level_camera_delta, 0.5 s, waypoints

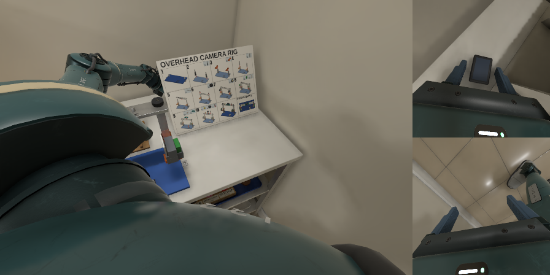R 333 897 -241, 1 100 0, -100 1 3, 110. L -168 501 738, 41 78 48, 76 0 -65, 64. Base. Head 43 49. Camera 1327, 0 75 66, 100 0 0

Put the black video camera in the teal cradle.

R500500500500500500500 L500500500500500500467 B500500500
